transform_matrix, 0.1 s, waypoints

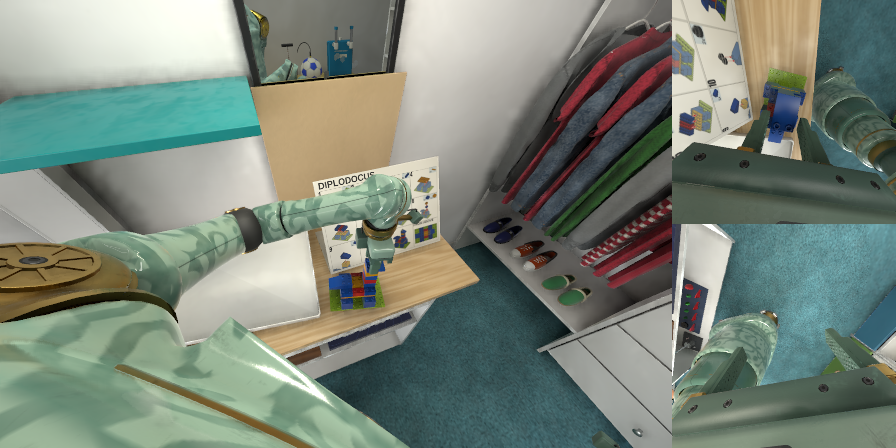R 247 -329 -4, 0 0 -100, 0 -100 0, 110. L 425 125 173, 1 0 -100, -81 -58 0, 39. Base. Head 31 47. Camera 112 41 645, 58 35 -73, 51 -86 0
right matrix: 1.000 0.000 0.000 0.247 0.000 -1.000 0.001 -0.329 0.000 -0.001 -1.000 -0.004; gripper: 0.110
left matrix: 0.582 -0.813 0.007 0.425 -0.813 -0.582 -0.004 0.125 0.007 -0.003 -1.000 0.173; gripper: 0.039
base: 0.000 0.000 0.000
head: 0.540 0.821

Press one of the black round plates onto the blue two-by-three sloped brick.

right matrix: 1.000 0.000 0.000 0.246 0.000 -1.000 0.001 -0.329 0.000 -0.001 -1.000 -0.004
left matrix: 0.585 -0.811 0.008 0.423 -0.811 -0.585 -0.007 0.134 0.011 -0.002 -1.000 0.197
head: 0.538 0.821
